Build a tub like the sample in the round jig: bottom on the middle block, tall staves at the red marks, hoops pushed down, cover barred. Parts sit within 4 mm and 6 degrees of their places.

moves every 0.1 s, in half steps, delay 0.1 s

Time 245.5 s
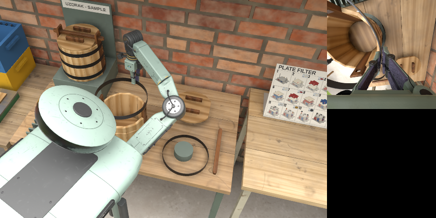C549 R474781534499600498544503590003e521754466

hold
R499514498496500501500
R500528497494500502500
R502540499
R500542500
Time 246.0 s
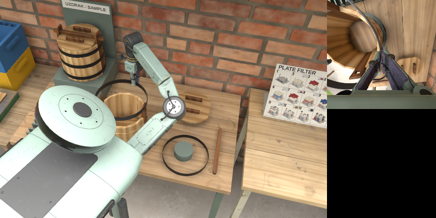C549 R474785534498600496544504590003e522756466

R499546498501500502500
R499548498504500499500
R500538497512500495500
R498526494516500491500
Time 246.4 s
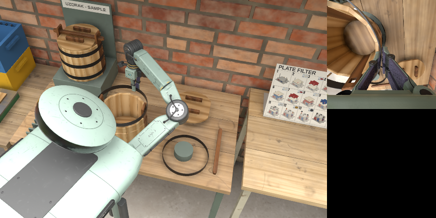C549 R474795534499600499544501590003e525760465

R496516493519500492500
R495510491516500491500
R497506490516498491500
R495500488516498491500e512500480
